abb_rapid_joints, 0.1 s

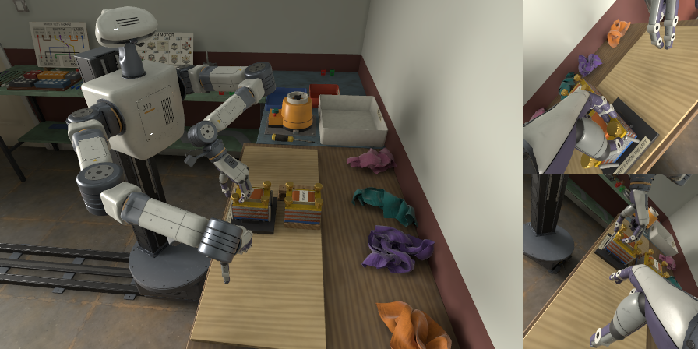R joints 92 34 -94 39 129 -100 -106, 627 -298 143, 0 1 -100, -41 91 1, 96, tips 15 -10 123, 24 103 125, 6 105 125, -10 40 66, -21 39 60. L joints 100 5 -101 103 62 -88 108, 496 -83 133, 0 -1 -100, -99 -12 0, 35, tips 15 -22 124, 24 -71 125, 6 -72 125, -10 -40 66, -21 -39 60. Torso joints 613. Base. Camera 963 -698 807, -41 68 -61, 86 50 -2
T_ROB_R: MoveAbsJ [91.6,33.8,-93.9,39.1,128.9,-100.5,-105.7], vmax, fine, tool0;
T_ROB_R: g_MoveTo 96.0;
T_ROB_R: Set_thumb [14.7,-10.4,123.2];
T_ROB_R: Set_index [23.7,102.8,125.3];
T_ROB_R: Set_middle [6.3,104.7,125.3];
T_ROB_R: Set_ring [-9.7,40.3,65.9];
T_ROB_R: Set_little [-21.4,38.8,59.6];
T_ROB_L: MoveAbsJ [100.2,5.0,-100.6,103.1,62.1,-88.2,107.7], vmax, fine, tool0;
T_ROB_L: g_MoveTo 34.6;
T_ROB_L: Set_thumb [15.1,-21.8,123.9];
T_ROB_L: Set_index [24.0,-71.1,125.0];
T_ROB_L: Set_middle [6.1,-71.8,125.4];
T_ROB_L: Set_ring [-9.8,-40.4,66.1];
T_ROB_L: Set_little [-21.4,-38.8,59.6];
Set_torso [613.3];
Set_base [0.0,0.0,0.0];

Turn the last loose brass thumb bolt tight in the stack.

T_ROB_R: Set_thumb [14.8,-10.4,123.2];
T_ROB_R: Set_index [23.7,104.4,125.3];
T_ROB_R: Set_middle [6.2,104.4,125.3];
T_ROB_R: Set_ring [-9.7,40.4,65.7];
T_ROB_R: Set_little [-21.2,38.7,59.6];
T_ROB_L: MoveAbsJ [98.0,-3.0,-98.6,92.5,68.9,-104.0,127.4], vmax, fine, tool0;
T_ROB_L: g_MoveTo 34.5;
T_ROB_L: Set_thumb [15.0,-22.0,123.9];
T_ROB_L: Set_index [24.0,-71.0,125.0];
T_ROB_L: Set_middle [6.3,-72.2,125.1];
T_ROB_L: Set_ring [-9.8,-40.3,65.5];
T_ROB_L: Set_little [-21.0,-39.2,59.3];
Set_base [0.1,0.0,0.0];
